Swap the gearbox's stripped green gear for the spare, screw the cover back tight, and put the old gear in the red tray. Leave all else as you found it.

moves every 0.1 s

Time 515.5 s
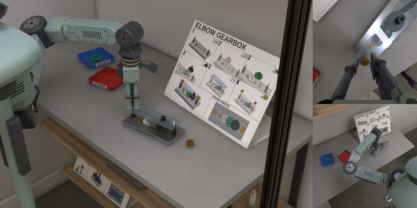C534 R475727592500600500491500400031e393680629

R500500500500556500500e499498500
R500501500500555500500e499498500
R500500500500555500500e500500500
R500500500500556500500e499499500
R500500500500556500500
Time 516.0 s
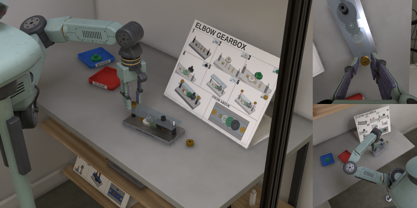C534 R475727592500600500415500448031e393680629

R500500500500556500500e498498500
R500500500500556500500e499499500
R500499500500556500500e500503501
R500500500500555500500e500500500
R500500500500557500500
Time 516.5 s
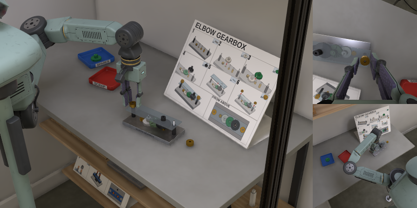C534 R475727592500600500417500556031e393681629

R500500500500555500500e499497499
R500501500500556500500e499497499
R500500500500555500500
R500499500500553500500
R500500501500544500500
